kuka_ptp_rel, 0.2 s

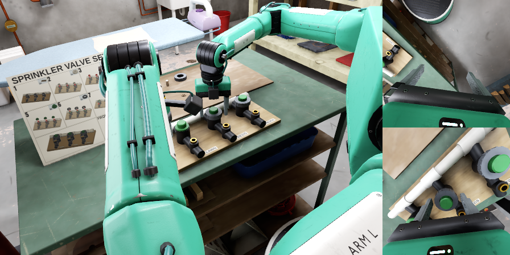R joints 83 39 -87 112 -96 91 141, 523 -135 79, 1 0 -100, -93 -38 -1, 71. L joints 104 59 -87 115 103 -100 58, 500 286 240, 0 0 -100, 0 100 0, 110. Torso joints 514. Base. Camera 255 620 629, 34 -72 -61, -93 -37 -8

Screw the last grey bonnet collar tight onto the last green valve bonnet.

R: PTP_REL {A1 1.29, A2 0.48, A3 0.85, A4 -0.06, A5 1.51, A6 0.95, A7 -5.62}
